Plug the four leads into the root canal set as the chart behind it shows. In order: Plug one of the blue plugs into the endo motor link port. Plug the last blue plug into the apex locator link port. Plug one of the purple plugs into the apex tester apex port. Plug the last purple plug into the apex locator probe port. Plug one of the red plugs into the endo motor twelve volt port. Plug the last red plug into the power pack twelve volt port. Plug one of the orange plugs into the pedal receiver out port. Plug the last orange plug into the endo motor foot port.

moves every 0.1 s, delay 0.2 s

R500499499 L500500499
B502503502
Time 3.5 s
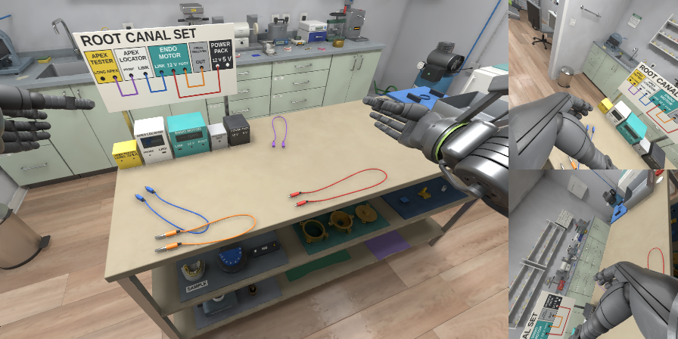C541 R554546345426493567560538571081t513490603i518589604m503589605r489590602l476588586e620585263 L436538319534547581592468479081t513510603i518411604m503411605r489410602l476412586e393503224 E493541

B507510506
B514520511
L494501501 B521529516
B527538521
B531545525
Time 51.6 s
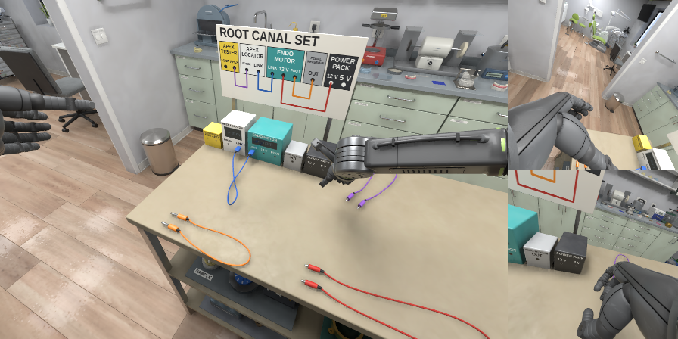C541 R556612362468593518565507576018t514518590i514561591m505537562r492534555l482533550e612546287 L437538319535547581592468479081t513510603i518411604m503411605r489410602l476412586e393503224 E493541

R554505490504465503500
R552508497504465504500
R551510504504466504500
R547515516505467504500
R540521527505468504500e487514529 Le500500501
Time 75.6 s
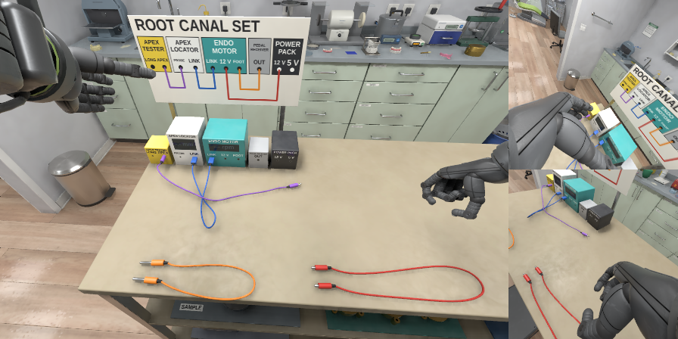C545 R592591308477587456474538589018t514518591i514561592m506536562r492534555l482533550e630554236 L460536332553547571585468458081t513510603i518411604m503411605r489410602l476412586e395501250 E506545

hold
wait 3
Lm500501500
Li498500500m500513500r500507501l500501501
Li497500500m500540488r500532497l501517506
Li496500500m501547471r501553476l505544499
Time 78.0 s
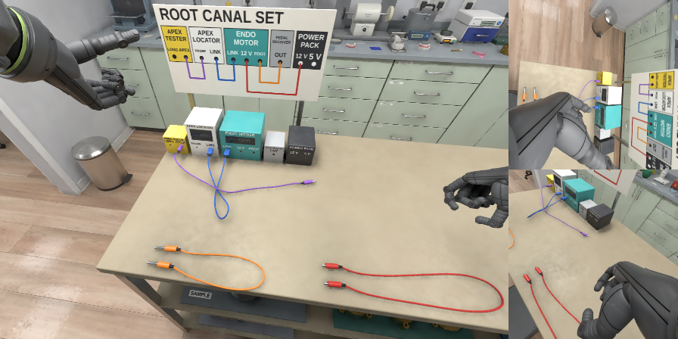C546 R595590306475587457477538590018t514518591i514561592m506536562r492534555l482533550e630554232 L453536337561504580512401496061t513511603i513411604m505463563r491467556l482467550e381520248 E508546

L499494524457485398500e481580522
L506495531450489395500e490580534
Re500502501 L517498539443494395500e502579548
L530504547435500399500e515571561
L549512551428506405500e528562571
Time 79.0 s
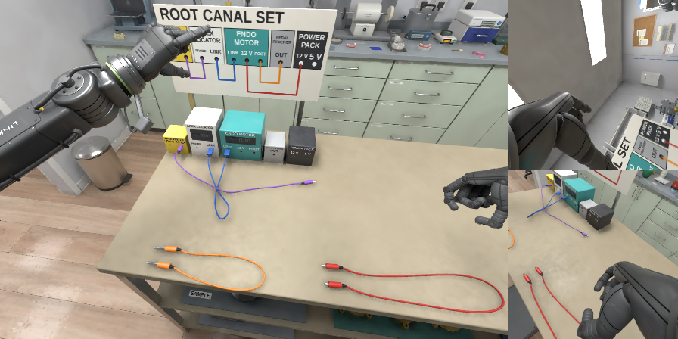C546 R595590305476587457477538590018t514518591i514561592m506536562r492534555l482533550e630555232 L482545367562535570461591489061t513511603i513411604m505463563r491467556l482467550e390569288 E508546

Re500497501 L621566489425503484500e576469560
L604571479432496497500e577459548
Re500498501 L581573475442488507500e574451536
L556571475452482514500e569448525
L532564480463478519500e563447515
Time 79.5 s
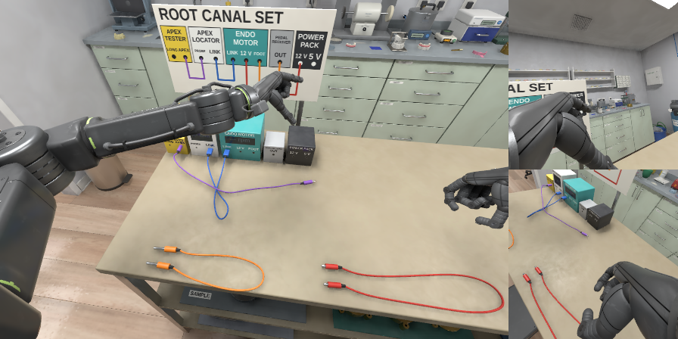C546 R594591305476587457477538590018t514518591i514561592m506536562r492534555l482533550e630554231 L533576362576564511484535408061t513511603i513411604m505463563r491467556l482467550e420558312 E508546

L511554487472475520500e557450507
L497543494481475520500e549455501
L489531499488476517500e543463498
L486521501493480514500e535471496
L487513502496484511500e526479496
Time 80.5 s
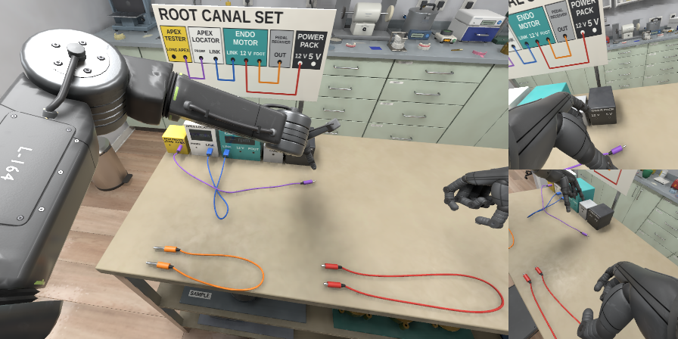C546 R594590305476587457477538590018t514518591i514561592m506536562r492534555l482533550e630554231 L532600359547588512524500403061t513511603i513411604m505463563r491467556l482467550e449534315 E508546

hold
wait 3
L498498498
hold
hold
L498499499
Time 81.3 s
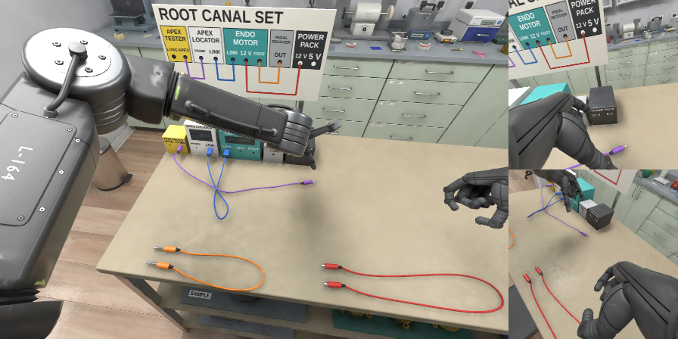C546 R594590305475587457477538590018t514518591i514561592m506536562r492534555l482533550e630554231 L532599359546588512524500403061t513511603i513411604m505463563r491467556l482467550e449533315 E508546

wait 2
L499502499i500501500
L499513502t500494501i500506501e501519505
L500528505t500491500i500510498e501531507
L501546509t500489496i500515490e505547509
L502559512t500487489i500513487e508557508
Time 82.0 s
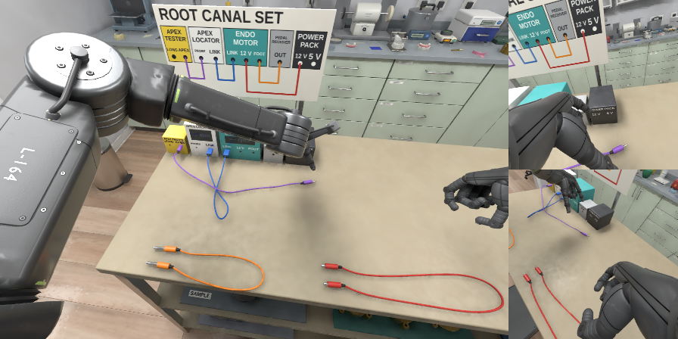C546 R594590305475587457477538590018t514518591i514561592m506536562r492534555l482533550e630554232 L532605360546588512524500403049t513504604i513420604m505463563r491467556l482467550e449538316 E508546

L505562512t500488487i500510489e513555505
L508559510t500489490i500510495e519548501
L510549506t501489495i501510499e522538499
Re500500502 L511538504t501490498i501505500e520529497
L508523502t501496500i501505500
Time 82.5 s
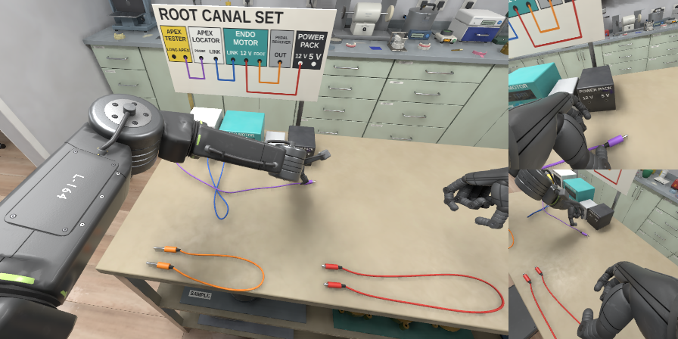C546 R594590305476587457477538590018t514518591i514561592m506536562r492534555l482533550e630554231 L535626364546588511524500403024t513487591i514437591m505463563r491467556l482467550e454557317 E508546

Lt500499500i500504500
L501504499
Lt500499500
Lt500496500
Lt500498499i500502499
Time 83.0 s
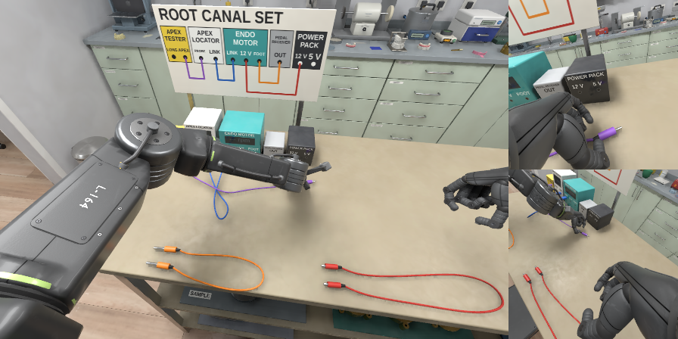C546 R594590305476587457477538590018t514518591i514561592m506536562r492534555l482533550e630554231 L538633365546588512524500403016t514482591i514443592m505463562r491467556l482467550e457562317 E508546

L500502500t500498500i500501500
L503508501500501499500t500498499i500503499r500500499
L505513502t501493498i501506497m500500498r500500498l500500498
L506515502t500499500i500500499m499500500r500499500l501500500
L506513502i499497501m500500501l500500501
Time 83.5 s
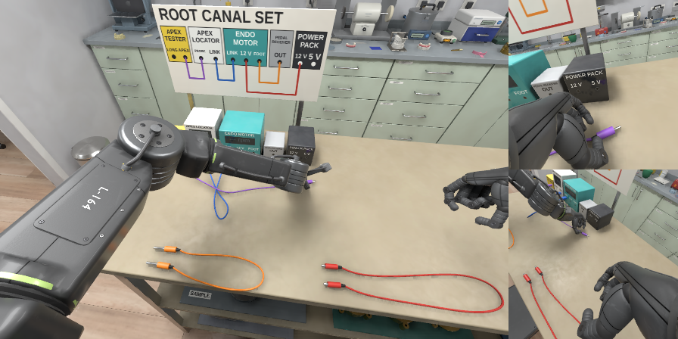C546 R594590305476587457477538590018t514518591i514561592m506536562r492534555l482533550e630554231 L539635366547588511524500403010t514477590i515446590m505463562r491467555l482467550e459564317 E508546

L504511501m500500501l500500501
L503507500
hold
hold
hold
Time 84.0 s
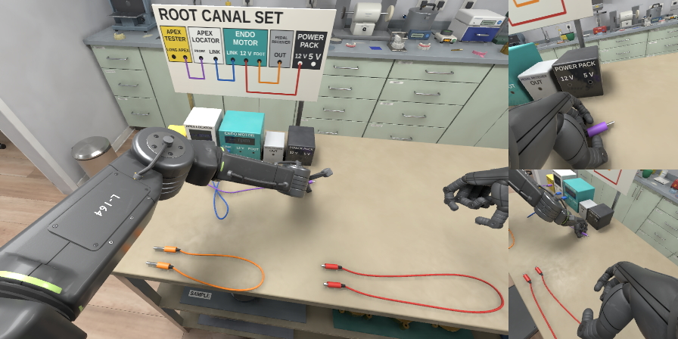C546 R594590305476587457477538590018t514518591i514561592m506536562r492534555l482533550e630554232 L541639367547587511524500403012t514478590i514443591m505463562r491466556l482467550e461568316 E508546

Lt501496500i501505500
hold
hold
Lt500497500i500504500
Li500504501
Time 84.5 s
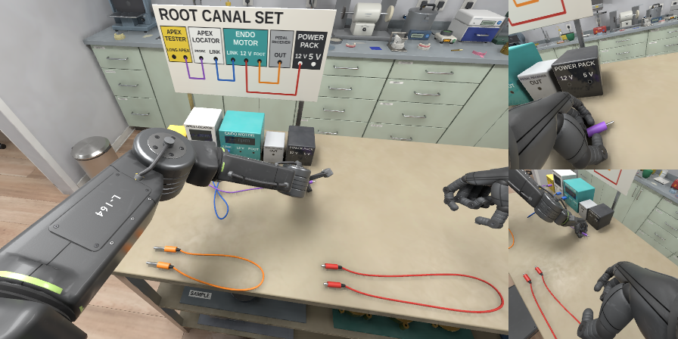C546 R594591305475587457477538590018t514518591i514561592m506536562r492534555l482533550e630554232 L541639367547587511524500403006t515474590i515448591m505464562r491466556l482467550e462568316 E508546

Li500504501
Lt499502500i500504500
Lt499500500i500502499
L499499499t500495497i501506496m500500498r500500498l501500498
L495492499t501488495i502510494m500500497
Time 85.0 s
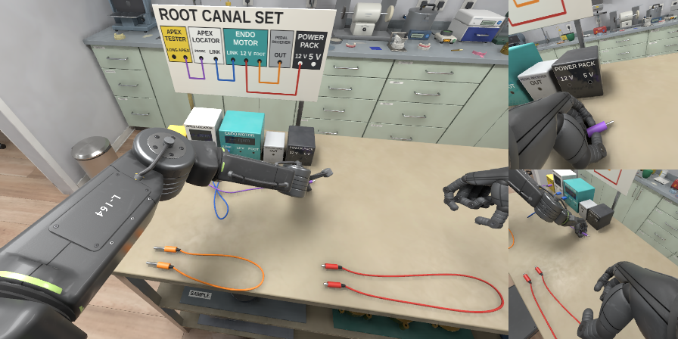C546 R594591305476587457477538590018t514518591i514561592m506536562r492534555l482533550e630554232 L541639367547587511524500403004t515474590i515452592m505464562r491466556l482467550e462568316 E508546

L490481500t501490496i502509495r500500497e491485504
L482467502500496500500t501494498i501505498m500500497l501500498e482475505
L474456502499492499500t501496499i501504499r500500498e478468506
L461449504499486499500t500494498i500505498m500500497r500500498l500500498
L448448506498482498500t501493497i501507496r500500498l500500498
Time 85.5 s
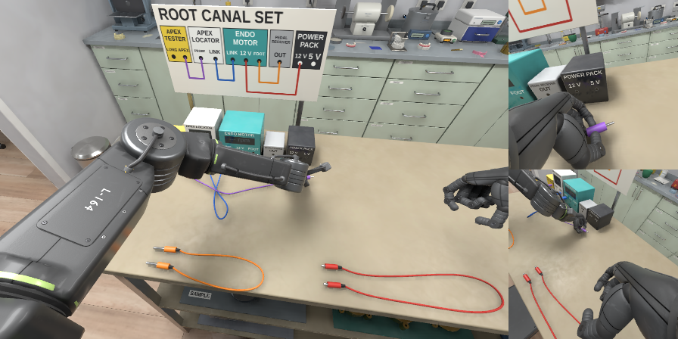C546 R594590305475587457477538590018t514518591i514561592m506536562r492534555l482533550e630554231 L535629367547587514529499404002t515472590i516453591m505463558r492466552l483467547e456561317 E508546

L435456508498478498500t501492496i501508495m500500497r500500498e452470499
L425468510498475498500t502491496i502509495r500500498l500500498e450477496
L420479510498473497500t501490495i502510494m500500498r500500498e450483493
L417486511498472497500t501489495m500499498r500499498l500499498e452489491
L416490511498471497500t501488495i501511494r500499498e454493489
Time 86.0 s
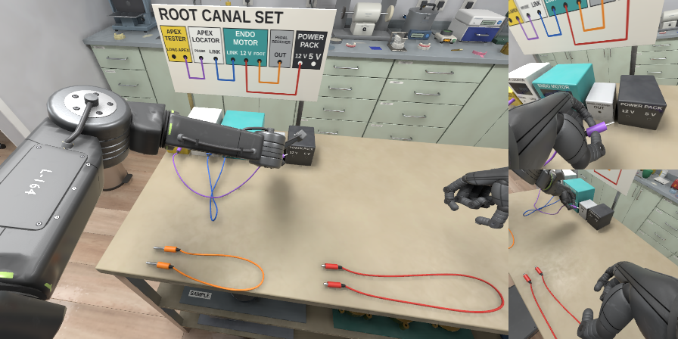C546 R594590305475587457477538590018t514518591i514561592m506536562r492534555l482533550e630554231 L511615371544586525554496416001t515472590i517453591m505463554r492466550l482467544e437550317 E508546

L416491511498470497500e456495487
L416492511498470497500e459497486
L416493511499471497500e460498484
L416497512499472497500e463502484
L419504514499474497500e468507485
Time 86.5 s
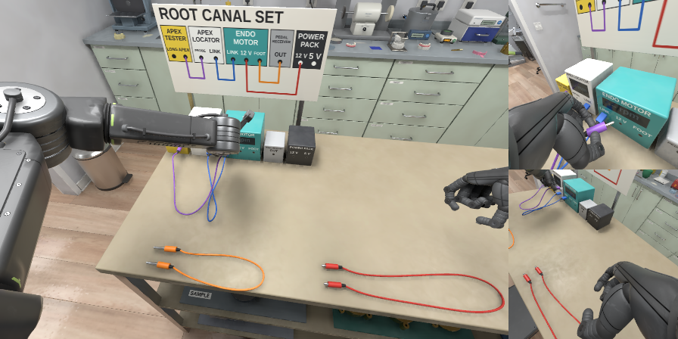C546 R594590305475587457477538590018t514518591i514561592m506536562r492534555l482533550e630554231 L474610377534585541585491448001t514472590i515453591m505462553r492465548l482466543e419547311 E508546

L432519516500477497500e482513492
L448534518500480498500t502490495i502510494r500499499l500499500e497520500
L469541517500484499500t502489495e509523506
L484542515500489499500t502488494i502511493e516524509
Re500499501 L494536511501493500500r500499500e518521510
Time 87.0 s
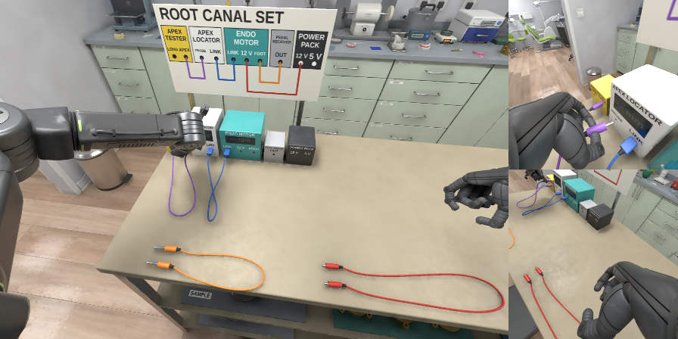C546 R595590305476587457477538590018t514518591i514561592m506536562r492534555l482533550e630554231 L451621384524584548596487475001t514472590i517453592m505462553r492465547l482465543e412553308 E508546

L499529508
L500518504
hold
Lt503490495i501510494
Lt502494497i500506497l500500499
